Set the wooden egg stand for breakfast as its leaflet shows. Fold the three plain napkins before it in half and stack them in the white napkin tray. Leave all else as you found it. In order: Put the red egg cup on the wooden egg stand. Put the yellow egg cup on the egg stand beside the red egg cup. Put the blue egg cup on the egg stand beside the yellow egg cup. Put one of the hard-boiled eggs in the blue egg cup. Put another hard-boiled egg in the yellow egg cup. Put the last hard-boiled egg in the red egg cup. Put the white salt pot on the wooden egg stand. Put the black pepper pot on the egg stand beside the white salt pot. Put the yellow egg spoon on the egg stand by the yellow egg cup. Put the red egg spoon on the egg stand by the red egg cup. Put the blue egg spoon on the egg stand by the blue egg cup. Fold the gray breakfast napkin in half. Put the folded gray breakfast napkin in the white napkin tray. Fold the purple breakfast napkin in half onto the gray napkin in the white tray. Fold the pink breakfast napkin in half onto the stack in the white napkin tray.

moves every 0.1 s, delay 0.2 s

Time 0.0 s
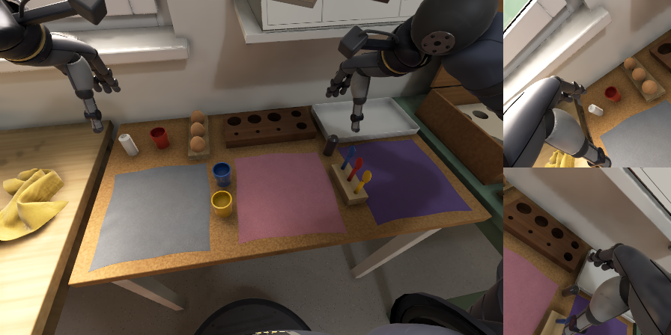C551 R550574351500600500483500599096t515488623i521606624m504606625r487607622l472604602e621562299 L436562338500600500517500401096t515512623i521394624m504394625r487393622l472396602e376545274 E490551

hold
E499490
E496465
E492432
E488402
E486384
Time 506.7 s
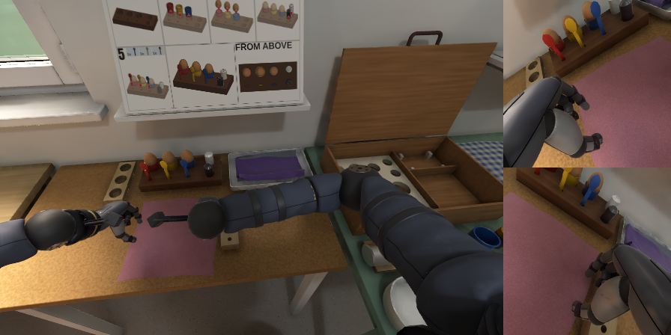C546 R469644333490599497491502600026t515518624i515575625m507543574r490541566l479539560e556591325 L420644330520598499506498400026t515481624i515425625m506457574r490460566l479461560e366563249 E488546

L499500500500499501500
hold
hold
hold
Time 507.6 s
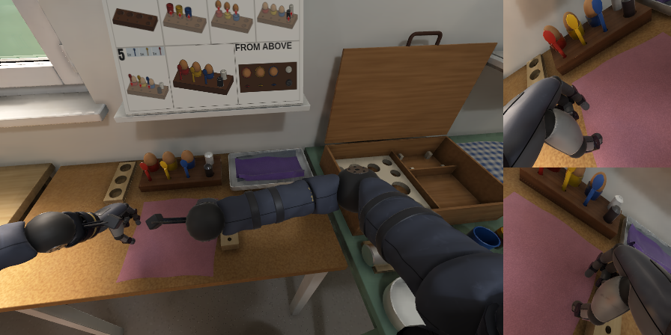C546 R468645333490599497491502600026t515518624i515575625m507543574r490541566l479539560e555592324 L419645330519598499506498400026t515481624i515425625m506457574r490460566l479461560e366563249 E488546

R501511499 L500511499
R501513499 L501513499
R501512500 L501511500
R500509500 L500509500
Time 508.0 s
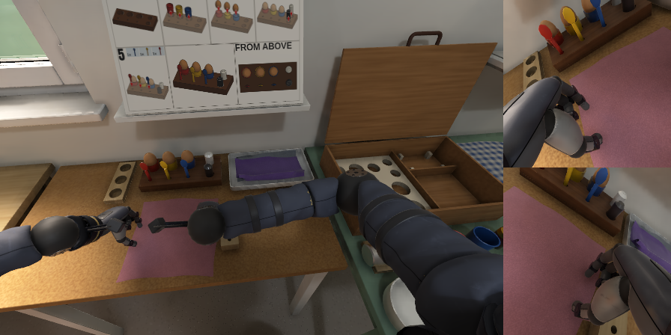C546 R469650333490599497491502600026t515518624i515575625m507543574r490541566l479539560e556593323 L419649330519598499506498400026t515481624i515425625m506457574r490460566l479461560e366566250 E488546

R500507500 L500507500
R500505500e498497502 L500506500
R500504500e497493504 L500504500
R500504500e498494503 L500504500499500500500
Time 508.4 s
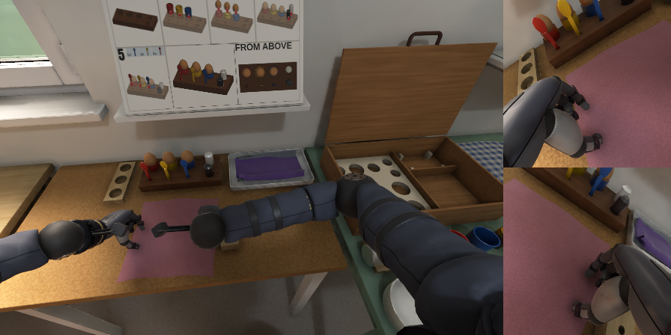C546 R469653333490599497491502600026t515518624i515575625m507543574r490541566l479539560e555594323 L419653330519598500506498400025t515481624i515425625m506457574r490460566l479461560e367567250 E488546

Re499498501
R500505500i501500501 L500504499
hold
Li501499501
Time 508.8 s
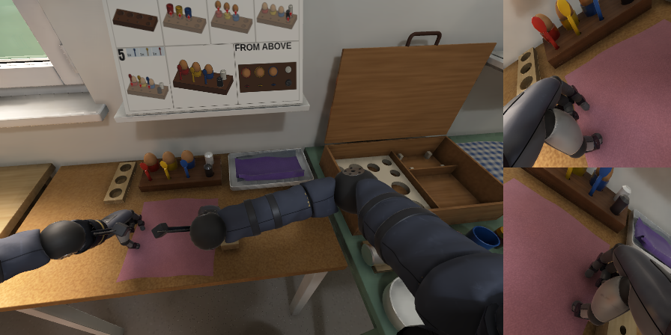C545 R468653334489599498491501600025t515518624i515574625m507543574r490541566l479539560e554592325 L419653331519598500506499400025t515481624i515425625m506457574r490460566l479461560e366567251 E488546

R500505499
Ri501501501
Rt501508500
Rt501515501
Rt501515501 Li500498500
Rt501514500
Rt502521497 L500505500
